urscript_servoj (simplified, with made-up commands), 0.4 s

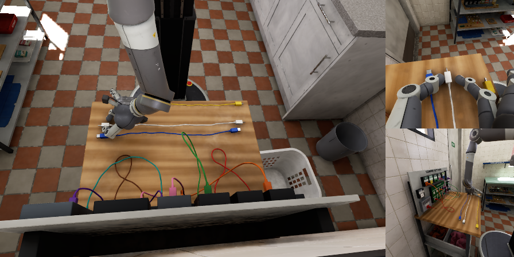R joints 23 75 9 105 101 -61 106, 426 -287 822, -17 -66 -73, -96 26 -1, 24, tips 0 -24 175, 30 124 157, 0 23 178, -30 126 155. Torso joints 966. Camera 862 -120 1565, -45 17 -88, 16 98 11
servoj([0.4073, 1.3140, 0.1607, 1.8321, 1.7563, -1.0621, 1.8562])
rq_move(215)
set_thumb([0.000, -0.024, 0.175])
set_index([0.030, 0.124, 0.157])
set_middle([0.000, 0.023, 0.178])
set_ring([-0.030, 0.126, 0.155])
set_torso([0.966])

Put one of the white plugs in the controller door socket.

servoj([0.4050, 1.3211, 0.1564, 1.8339, 1.7459, -1.0558, 1.8690])
rq_move(249)
set_thumb([0.000, -0.019, 0.176])
set_index([0.030, 0.125, 0.157])
set_middle([0.000, 0.016, 0.178])
set_ring([-0.030, 0.125, 0.157])
